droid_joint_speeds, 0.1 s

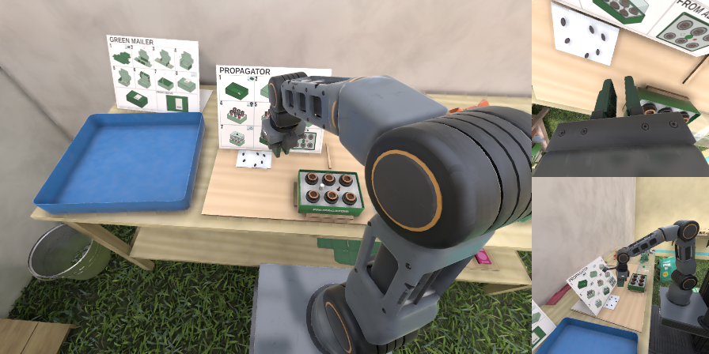R joints -22 7 110 0 56 -6, 443 156 97, 10 5 -99, 47 -88 1, 17. Torso joints 218. Base. Camera 13 171 553, 59 3 -81, 6 -100 0

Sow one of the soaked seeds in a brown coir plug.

[-0.32, 0.52, -0.70, -0.13, 0.37, 1.02, 0.82, 0.000, 0.000, 0.000, 0.00]
